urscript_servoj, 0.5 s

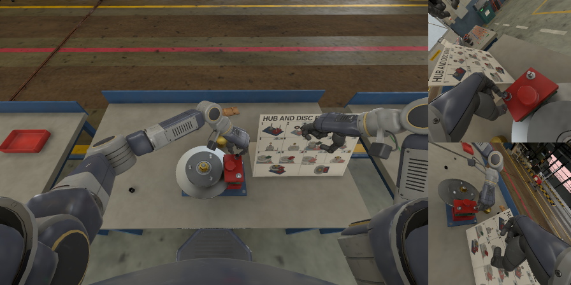R joints 82 47 -55 113 77 -101 -33, 384 -310 312, 0 0 -100, 70 71 0, 16, tips 17 25 107, 17 69 108, 6 43 74, -10 40 66, -21 39 60. L joints 10 55 -77 68 82 -62 -53, 448 -95 142, 0 0 -100, 16 99 0, 10, tips 15 -29 124, 15 -65 126, 7 -43 74, -10 -40 66, -21 -39 60. Torso joints 728. Base. Head 0 57. Camera 105 -3 755, 54 0 -84, 0 -100 0
servoj([1.4383, 0.8186, -0.9571, 1.9723, 1.3443, -1.7629, -0.5684]) # right
rq_move(212) # right
set_thumb([0.017, 0.025, 0.107]) # right
set_index([0.017, 0.069, 0.108]) # right
set_middle([0.006, 0.043, 0.074]) # right
set_ring([-0.010, 0.040, 0.066]) # right
set_little([-0.021, 0.039, 0.060]) # right
servoj([0.1750, 0.9638, -1.3514, 1.1794, 1.4362, -1.0793, -0.9250]) # left
rq_move(229) # left
set_thumb([0.015, -0.029, 0.124]) # left
set_index([0.015, -0.065, 0.126]) # left
set_middle([0.007, -0.043, 0.074]) # left
set_ring([-0.010, -0.040, 0.066]) # left
set_little([-0.021, -0.039, 0.060]) # left
set_torso([0.728])
set_base([0.000, 0.000, 0.0000])
set_head([0.0016, 0.9993])

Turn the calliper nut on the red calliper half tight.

servoj([1.4365, 0.8200, -0.9567, 1.9692, 1.3444, -1.7622, -0.5688]) # right
rq_move(211) # right
set_thumb([0.017, 0.024, 0.107]) # right
set_middle([0.006, 0.044, 0.073]) # right
set_little([-0.022, 0.039, 0.059]) # right
servoj([0.1649, 0.9558, -1.3777, 1.2214, 1.4091, -1.0559, -0.8653]) # left
rq_move(233) # left
set_thumb([0.015, -0.030, 0.125]) # left
set_index([0.015, -0.064, 0.125]) # left
set_middle([0.006, -0.043, 0.074]) # left
set_little([-0.022, -0.039, 0.059]) # left
set_base([0.000, 0.000, -0.0001])
